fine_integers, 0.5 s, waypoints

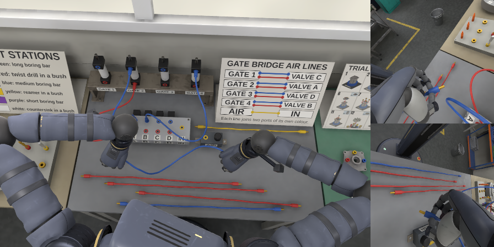R 405 -198 146, 45 2 -89, -65 69 -31, 1, tips 18 35 106, 18 57 107, 6 45 62, -10 43 55, -22 42 50. L 382 206 228, 37 4 -93, 82 -48 31, 0, tips 17 -38 105, 19 -60 107, 7 -45 63, -10 -42 56, -22 -42 51. Base. Camera 82 -48 1191, 40 2 -92, 5 -100 0
40534,-19828,14551,-10715,24793,-2284,74,1790,3539,10571,1847,5725,10743,641,4501,6234,-1041,4323,5540,-2210,4190,5045,38193,20592,22767,25201,15092,5166,0,1746,-3834,10477,1869,-6049,10658,661,-4536,6264,-1003,-4226,5626,-2173,-4154,5107,0,0,0

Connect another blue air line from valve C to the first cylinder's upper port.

41060,-6127,11766,-6101,23339,-1132,0,2072,5523,9351,2252,3927,9610,645,4428,6303,-1063,4295,5542,-2167,4188,5039,45938,25040,29052,25008,10603,5172,0,1970,-5371,9424,2129,-4407,9635,662,-4544,6265,-1015,-4245,5609,-2132,-4156,5097,0,0,0
